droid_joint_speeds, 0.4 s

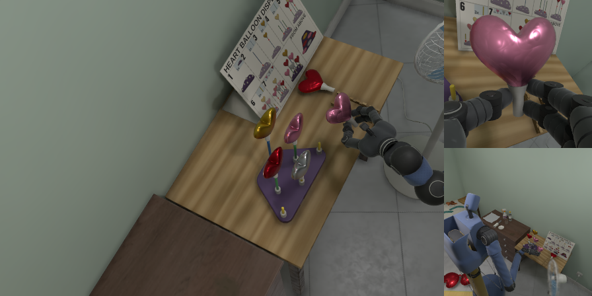R joints -10 34 -23 115 49 -54 89, 676 -463 162, 72 -42 -55, -31 -91 29, 12, tips 0 -18 175, 15 18 178, -15 16 177. Torso joints 923. Base. Camera 434 237 1526, 35 -29 -89, -83 -54 -16

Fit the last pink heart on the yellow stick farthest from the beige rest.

[-0.18, -0.21, -0.21, 0.12, 0.16, 0.69, 0.12, 1.00, 0.000, 0.000, 0.000, 0.000, 0.000, 0.000, 0.000, 0.000, 0.000, -0.001, 0.000, 0.000, 0.000]
